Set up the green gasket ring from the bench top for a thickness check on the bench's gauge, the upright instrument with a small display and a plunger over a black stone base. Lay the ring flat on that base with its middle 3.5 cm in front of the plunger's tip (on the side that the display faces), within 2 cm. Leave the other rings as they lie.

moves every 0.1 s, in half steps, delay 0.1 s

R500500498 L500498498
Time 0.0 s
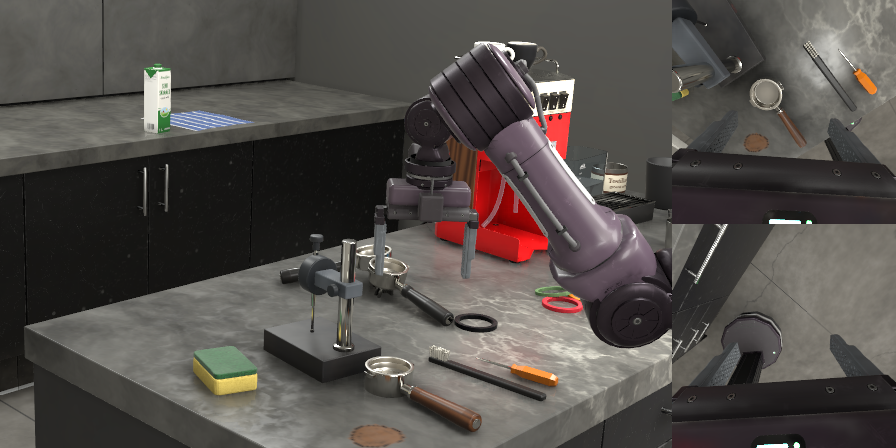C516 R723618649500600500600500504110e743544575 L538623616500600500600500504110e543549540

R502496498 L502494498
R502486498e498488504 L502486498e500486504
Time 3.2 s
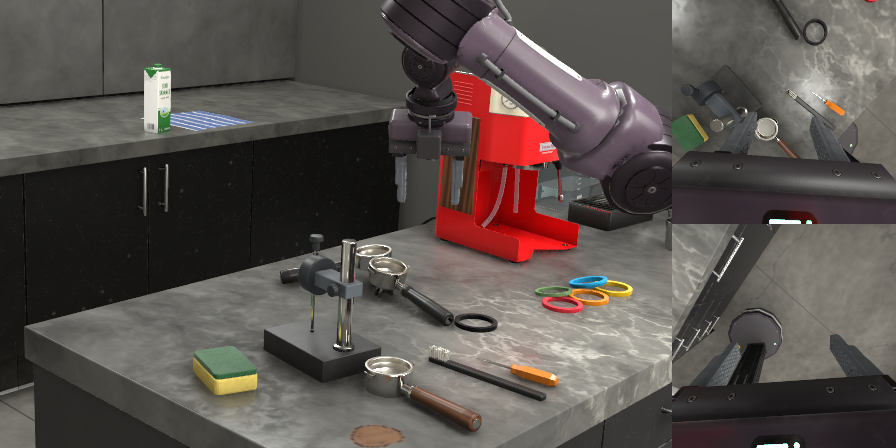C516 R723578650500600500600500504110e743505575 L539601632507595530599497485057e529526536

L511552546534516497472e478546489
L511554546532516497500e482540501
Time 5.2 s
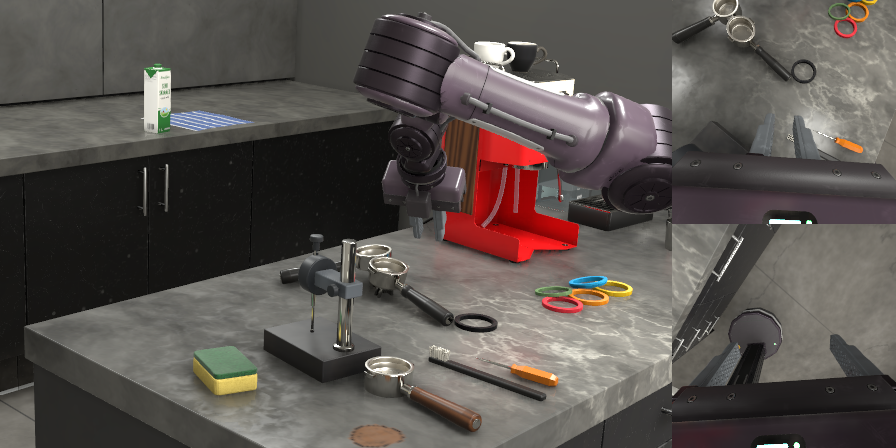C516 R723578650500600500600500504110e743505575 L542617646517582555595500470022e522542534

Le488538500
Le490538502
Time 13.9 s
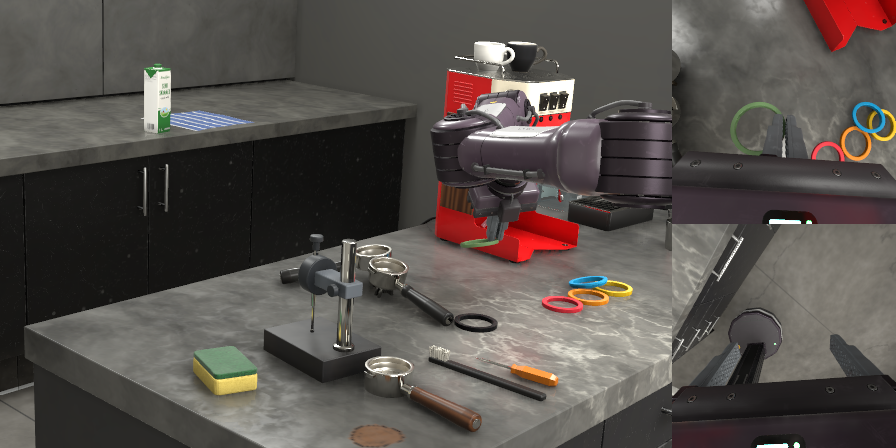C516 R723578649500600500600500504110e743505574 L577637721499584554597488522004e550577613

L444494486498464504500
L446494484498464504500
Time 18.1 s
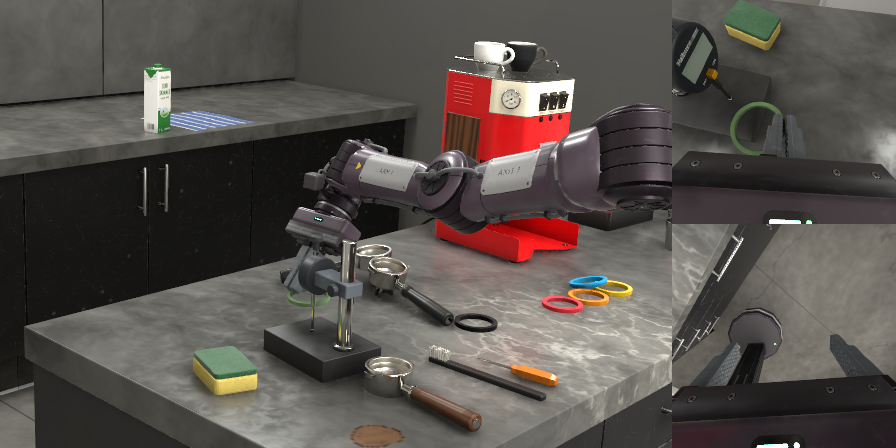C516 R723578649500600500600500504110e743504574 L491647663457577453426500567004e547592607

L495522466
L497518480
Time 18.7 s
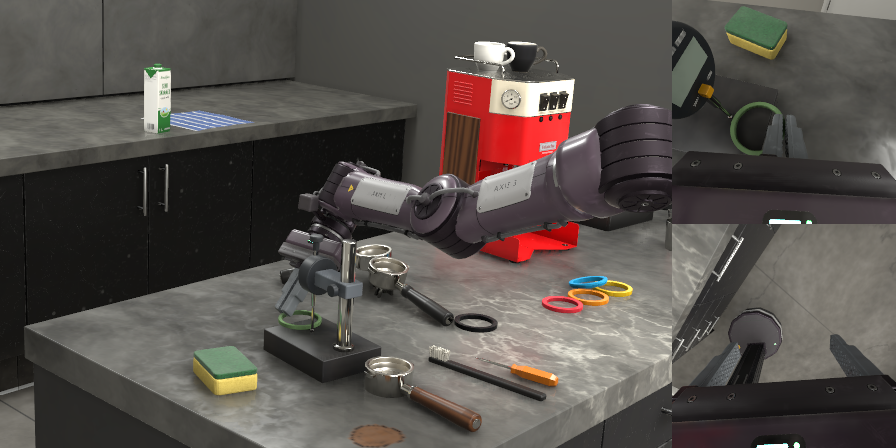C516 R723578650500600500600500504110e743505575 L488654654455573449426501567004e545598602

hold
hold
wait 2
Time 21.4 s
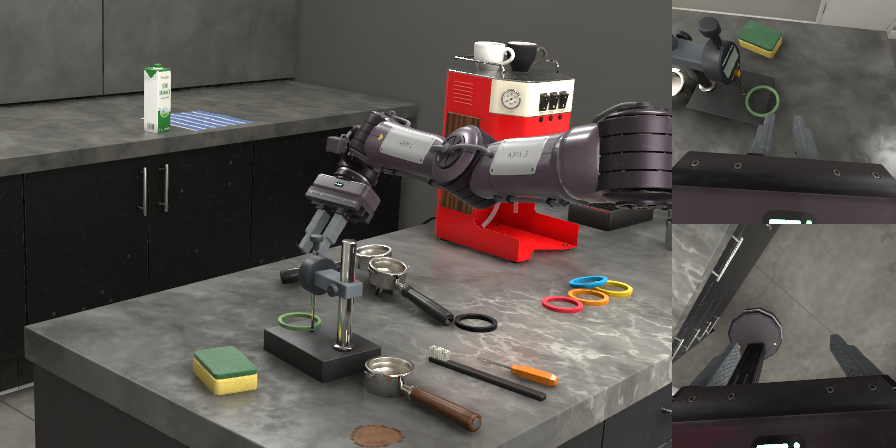C516 R723578650500600500600500504110e743504574 L497634670455573449426501567022e552583614

hold
hold
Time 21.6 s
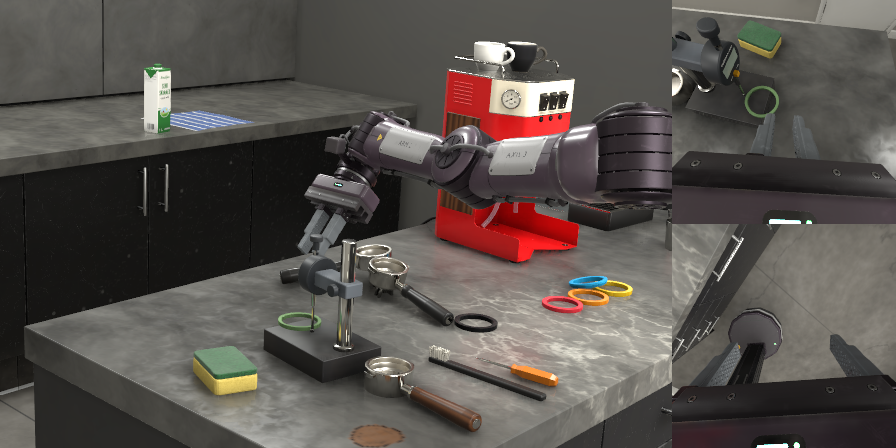C516 R723578649500600500600500504110e743504574 L497634669455573449426501567022e553583614

hold
L506498492
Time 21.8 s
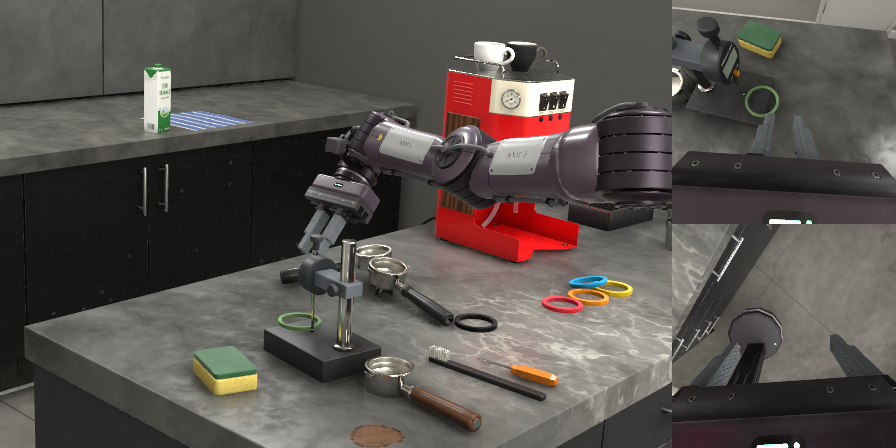C516 R723578650500600500600500504110e743504574 L497634670455573449426501567022e553583614

hold
hold
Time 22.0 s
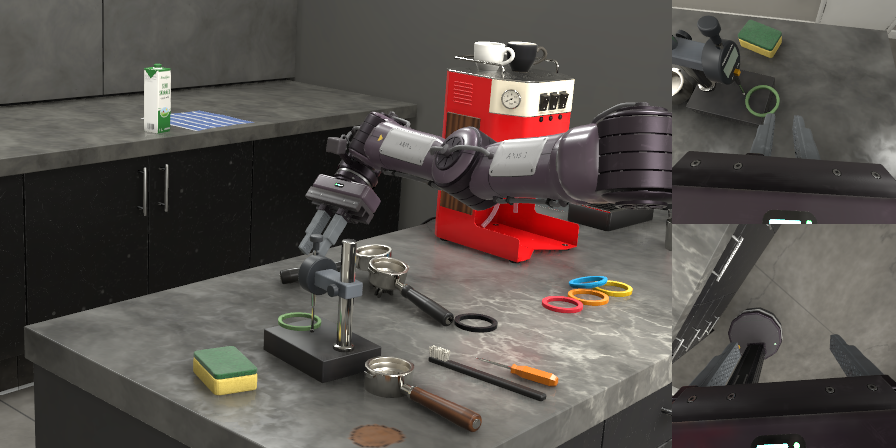C516 R723578650500600500600500504110e743504574 L497634670455573449426501567022e552584613

hold
hold
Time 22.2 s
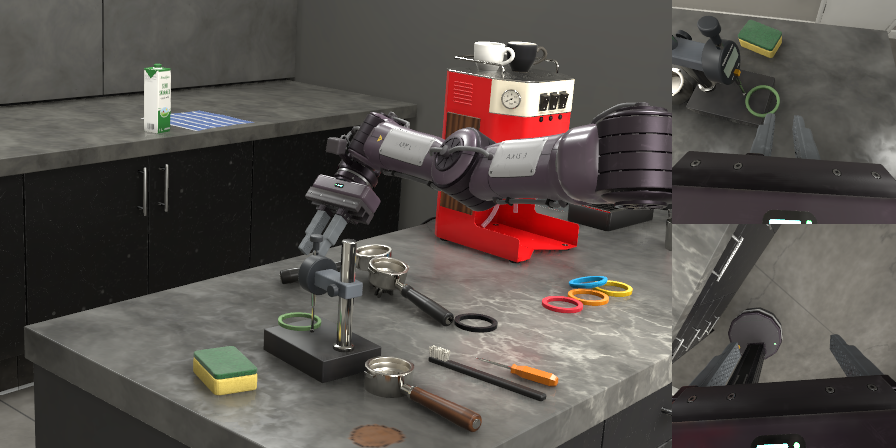C516 R723578649500600500600500504110e743504574 L497634669455573449426501567022e552584613

hold
hold
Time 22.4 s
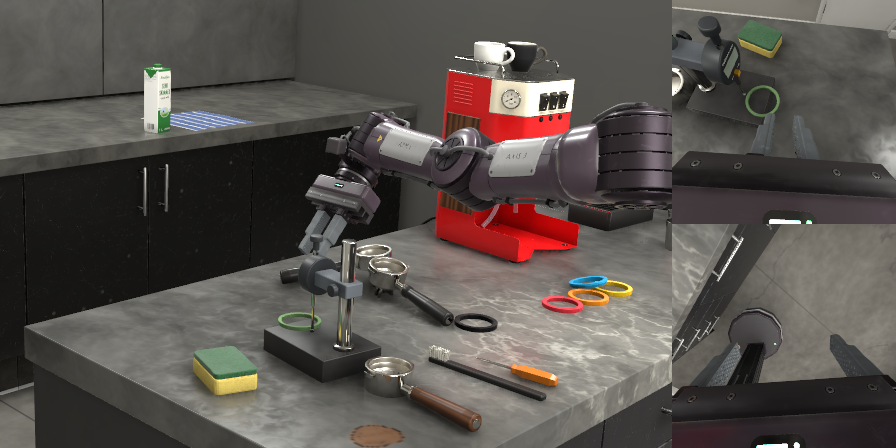C516 R723578649500600500600500504110e743504574 L497634669455573449426501567022e552584613

hold
hold
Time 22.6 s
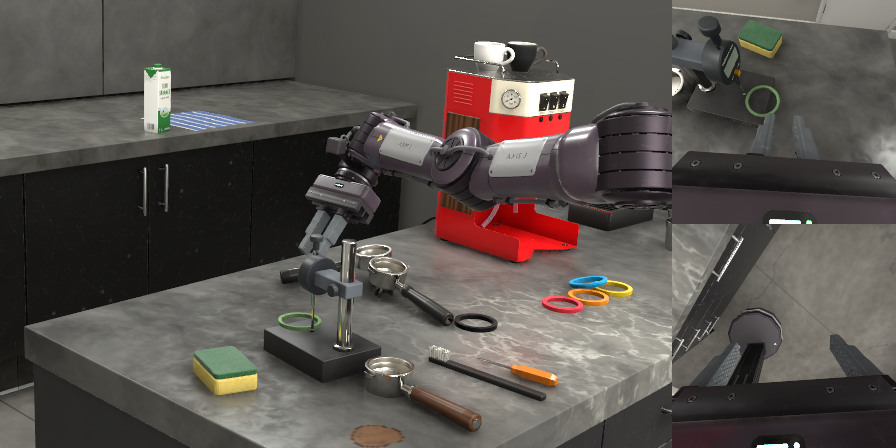C516 R723578650500600500600500504110e743504574 L497634669455573449426501567022e552584613

hold
hold
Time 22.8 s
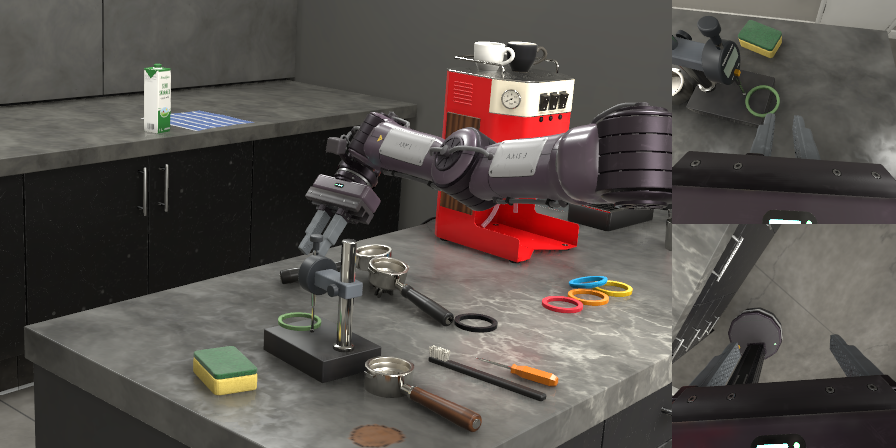C516 R723578650500600500600500504110e743504574 L497634669455573449426501567022e552584613

done
